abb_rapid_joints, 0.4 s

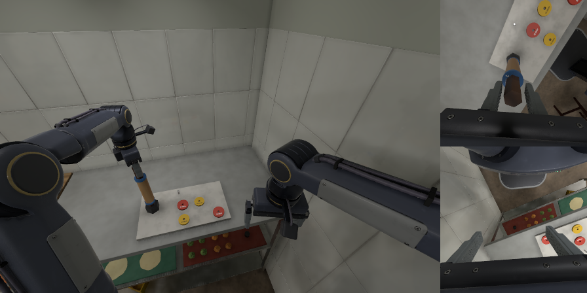R joints -41 1 -4 112 -16 79 42, 295 -107 1121, 0 0 -100, 0 100 0, 110. L joints -3 21 -16 78 -14 78 120, 486 351 1091, 0 0 -100, -77 -63 0, 39. Torso joints 532. Base. Camera 58 7 1559, 78 6 -62, 8 -100 0
T_ROB_R: MoveAbsJ [-41.0,1.4,-3.7,112.2,-16.1,79.4,42.1], vmax, fine, tool0;
T_ROB_R: g_MoveTo 110.0;
T_ROB_L: MoveAbsJ [-3.4,21.5,-16.4,77.9,-14.2,77.7,120.3], vmax, fine, tool0;
T_ROB_L: g_MoveTo 39.0;
Set_torso [532.4];
Set_base [0.0,0.0,0.0];

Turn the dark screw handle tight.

T_ROB_L: MoveAbsJ [-4.8,21.7,-18.4,77.6,-13.2,77.8,131.5], vmax, fine, tool0;
T_ROB_L: g_MoveTo 0.0;
Set_base [0.2,0.0,0.0];
